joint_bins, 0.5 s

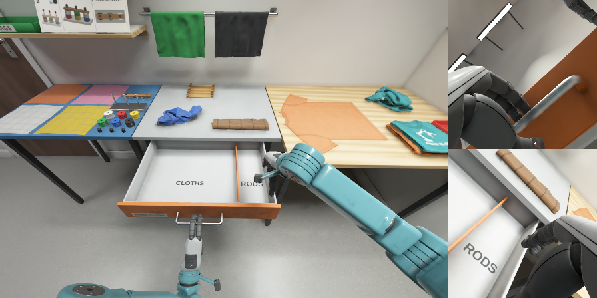R joints 46 31 -47 116 18 -91 52, 520 -148 818, 1 0 -100, 100 -1 1, 96, tips 15 -10 124, 21 103 125, 4 104 125. L joints 31 11 -103 55 -85 -103 136, 427 89 677, 97 0 -24, -24 0 -97, 34, tips 15 -22 124, 21 -72 126, 4 -71 125. Torso joints 234. Base. Head 0 45. Camera 180 0 1291, 71 0 -71, 0 -100 0

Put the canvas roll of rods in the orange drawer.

142 112 126 101 129 131 122 255 128 128 128 128 128 128 128 128 128 117 161 142 191 114 141 97 62 128 124 128 128 133 128 128 132 128 128 128 128 128 128 128
